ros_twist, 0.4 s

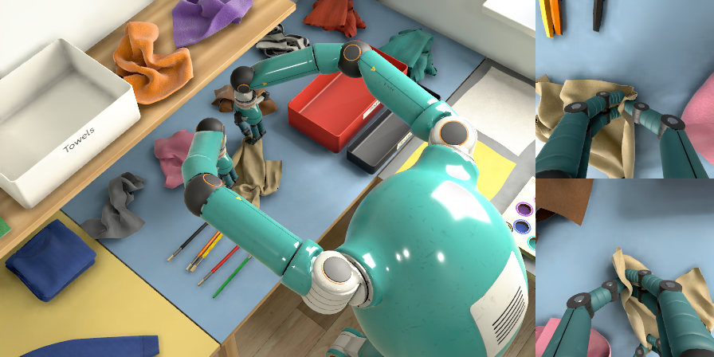R 632 -111 32, -3 1 -100, -100 1 3, 0, tips 0 -5 143, 12 6 145, -12 6 145. L 592 56 14, -3 -2 -100, 99 17 -3, 0, tips 0 6 142, 12 -8 144, -12 -8 144. Base. Camera -264 768 1614, 39 -41 -82, -76 -65 -4

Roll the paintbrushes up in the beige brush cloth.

right_twist: {linear: {x: -0.013, y: -0.003, z: 0.013}, angular: {x: 0.00, y: 0.00, z: 0.00}}
right_gripper: {position: 0.000}
right_thumb: {thumb_x: 0.000, thumb_y: 0.000, thumb_z: 0.000}
right_index: {index_x: 0.000, index_y: 0.000, index_z: 0.000}
right_middle: {middle_x: 0.000, middle_y: 0.000, middle_z: 0.000}
left_twist: {linear: {x: -0.003, y: -0.002, z: 0.030}, angular: {x: 0.02, y: -0.02, z: -0.04}}
left_gripper: {position: 0.000}
left_thumb: {thumb_x: 0.000, thumb_y: 0.000, thumb_z: 0.000}
left_index: {index_x: 0.000, index_y: 0.000, index_z: 0.000}
left_middle: {middle_x: 0.000, middle_y: 0.000, middle_z: 0.000}
cmd_vel: {linear: {x: 0.000, y: 0.000}, angular: {z: 0.000}}
